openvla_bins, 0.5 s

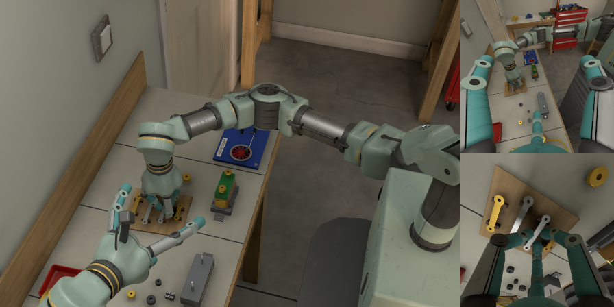R -158 130 1405, 0 67 74, 98 14 -12, 15, tips 0 -15 147, 13 8 146, -13 8 146. L -125 123 991, 40 -40 82, 88 -10 -47, 142, tips 0 82 147, 71 -41 147, -71 -41 147. Camera 1158, 1 -67 -74

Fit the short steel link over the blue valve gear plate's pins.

128 128 128 128 128 128 9 128 127 128 125 126 128 127 129 128 128 128 128 128 128 128 255 128 128 128 128 128 128 128 128 128
